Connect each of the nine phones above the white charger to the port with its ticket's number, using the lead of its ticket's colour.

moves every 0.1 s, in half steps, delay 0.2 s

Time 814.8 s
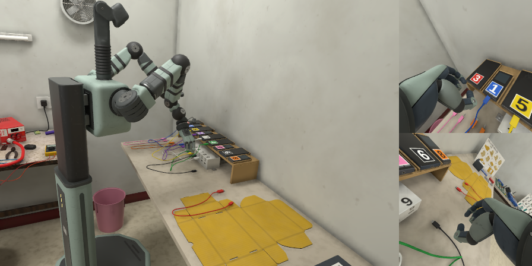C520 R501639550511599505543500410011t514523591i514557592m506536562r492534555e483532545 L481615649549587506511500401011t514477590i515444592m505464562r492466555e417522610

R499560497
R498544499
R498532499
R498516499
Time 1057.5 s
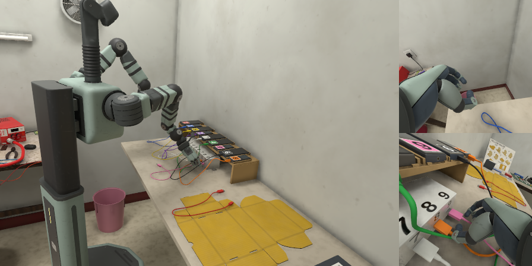C520 R513660560542588521545500411014t517520592i515556592m506538552r492537547e475563545 L429614644533587537574500433011t515477590i515444592m505463562r491466555e401519589

Rt497503499m500499506r500499504
Rm500500505r500499504
Rt499503500i500496500m500501504r500498504
R499498494t500504500i501495500r500499503
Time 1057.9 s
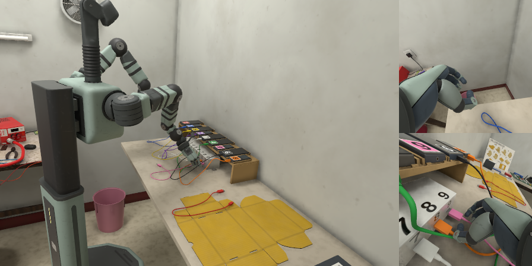C520 R513660561542588521545500411011t515522591i514557592m506536558r492535551e475564545 L430614644533587537574500433011t515477590i515444592m505463562r491466555e401519589

R497496493i501495500
Ri501495500
Rt500502500i500496500
R499498497t500502500
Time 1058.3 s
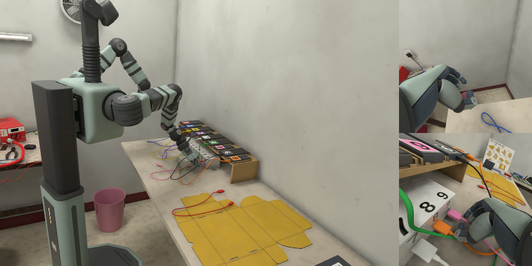C520 R512660560542588521545500411007t515525591i515553592m506537562r492534555e476563545 L429614644533587537574500433011t515477590i515444592m505463562r491466555e401519589

Rt500502500
R500498500t500503500
R503500502500502500500t500501499i500497499
R506500502500506500500t500506496i501493496m500500498r500500498
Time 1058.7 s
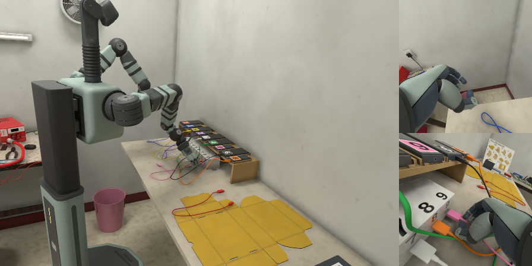C520 R512660560542588521545500411002t515528591i515549592m506537562r492534555e476563545 L430614644533587537574500433011t515477590i515444592m505463562r491466555e401519589

R506498502500508500500t500500499i500499500m500500501r500500501
R508498503500510500500t500501501i499502501r500500501
R509498504501510498500i499503502
R511500505501510498500i500503502
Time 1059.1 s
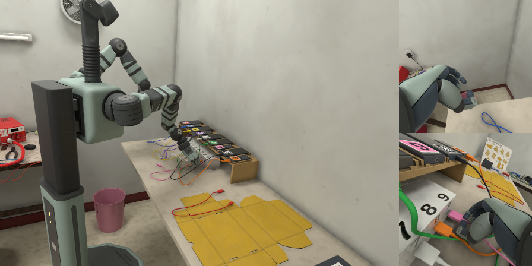C520 R513660560542589519542500409000t514531589i516546590m506537561r492534554e475564545 L429614644533587537574500433011t515477590i515444592m505463562r491466555e401519589

R513500506501510498500t501499502
R517498506501508498500t502498502i500502501
R517496506501508498500
R519496508501508498500t504497502i500499500
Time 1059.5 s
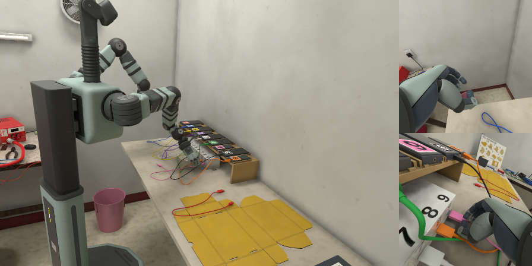C520 R514660561544588516535500406000t513532590i515549592m506537563r492534556e475567546 L429614644533587537574500433011t515477590i515444592m505463562r491466555e402519589

R519496508503506499500t505496502
R516498505503504499500t506496502
R512498503501498498500i500498499
R506498499501488498500t507496502
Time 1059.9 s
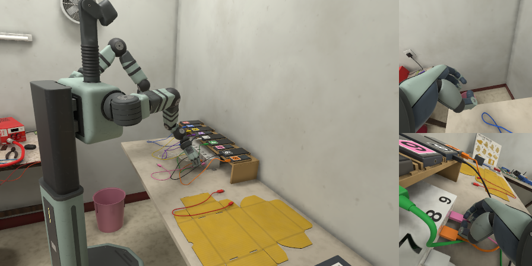C520 R515660561544589513530500404000t511532590i515550592m506537563r492534556e474568546 L429614644533587537574500433011t515477590i515444592m505463562r491466555e402519589

R500498496501484498500t507496502i500498499
R497498493501484498500t507497502i500498500
R496498495500486500500i500499500
R498496496
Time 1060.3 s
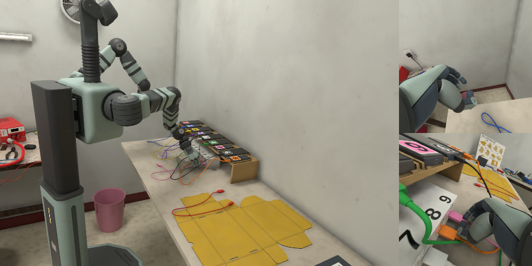C520 R514660561544588516536500407001t514530590i515549592m506537563r492534556e475566546 L429614644533587537574500433011t515477590i515444592m505463562r491466555e402520589

Rt503500501i500501500
hold
Rt501501500
Rt500497500i499504500
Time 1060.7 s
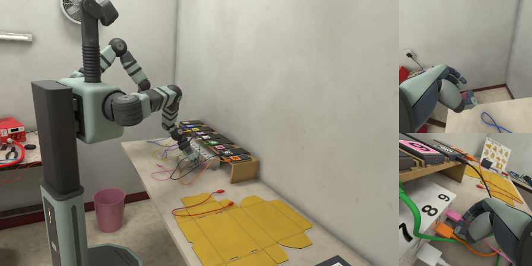C520 R513660561543588519541500409001t518529592i515549592m506537563r492534556e475564545 L429614644533587537574500433011t515477590i515444592m505463562r491466555e402519589

Rt500492500i499507500
Rt499491500
Rt499491500
R498500499
Rt498497499
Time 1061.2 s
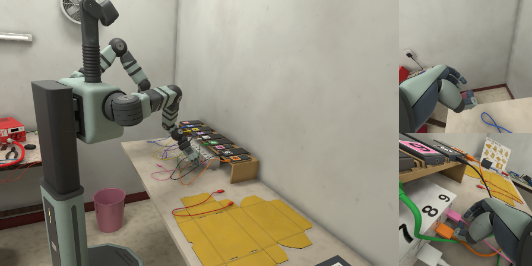C520 R514660561543588519541500409009t517523591i515554592m506537563r492534556e476564545 L430614644533587537574500433011t515477590i515444592m505463562r491466555e402519589

R493492496t498499499
R487480491t498500499
R485458486t499503500
R489434481t499504500e500434488
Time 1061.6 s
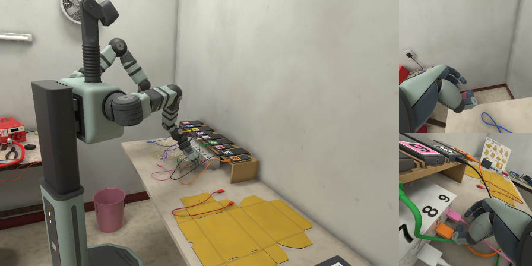C520 R513659561543588519541500409015t515519590i514556592m506537563r492534556e476564545 L430614644533587537574500433011t515477590i515444592m505463562r491466555e401519589

R494424477500494500500e496420483
R495432478499484502500t500502500
R498444482498476503500
R495456485497470505500
